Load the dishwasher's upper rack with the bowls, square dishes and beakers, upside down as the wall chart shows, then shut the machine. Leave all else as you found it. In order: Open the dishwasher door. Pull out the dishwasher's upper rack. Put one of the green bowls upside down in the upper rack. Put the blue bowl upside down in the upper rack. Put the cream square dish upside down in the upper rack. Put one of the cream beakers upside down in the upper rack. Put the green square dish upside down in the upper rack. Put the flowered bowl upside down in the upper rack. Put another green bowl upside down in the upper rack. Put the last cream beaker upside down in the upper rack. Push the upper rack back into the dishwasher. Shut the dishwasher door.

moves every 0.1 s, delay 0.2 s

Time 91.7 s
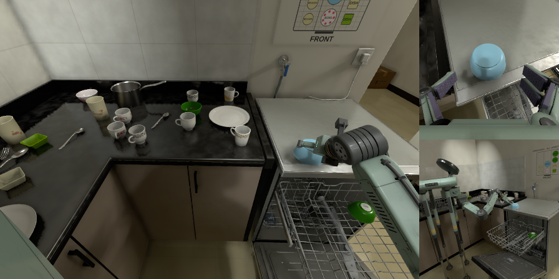C539 R592602363526569567593500463120e595602244 E532539

hold
R500500500
R501502504
R503505509
R505510517
R507513523
R507516525
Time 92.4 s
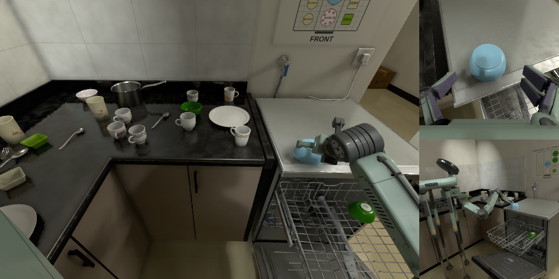C539 R593604366526569567593500463120e595602247 E532539

R507518525
R506519521
R505517516
R504513509
R502509506
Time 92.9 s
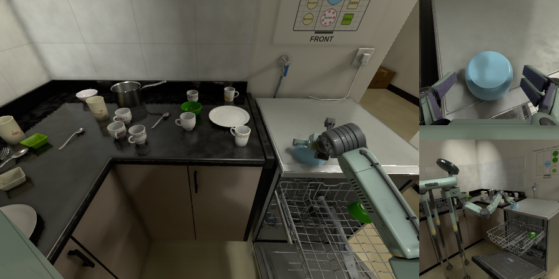C539 R597613378526570567593500463120e594605255 E532539

R501506503
hold
hold
R500499499500500500485
R500500500
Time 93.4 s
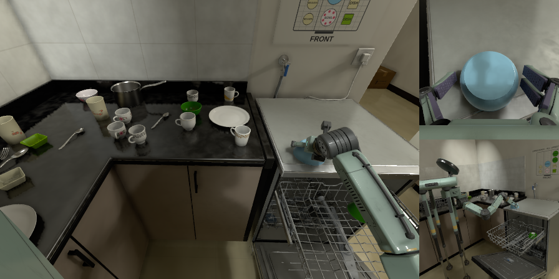C539 R598616380526569567593500463120e593606255 E532539

hold
hold
hold
hold
hold
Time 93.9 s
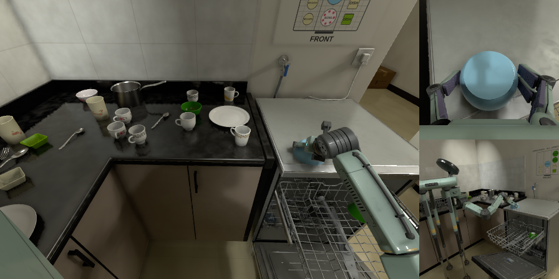C539 R598616380526570567593500463106e593606255 E532539

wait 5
R500499500
R500496500
R500491500
R500485500
R500482500
R500484500
R500488500
R499494500
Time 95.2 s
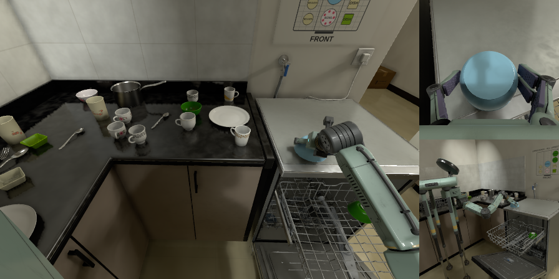C539 R598610380526570567593500463106e594602257 E532539

hold
hold
hold
R500502500
R500505500
R501507500
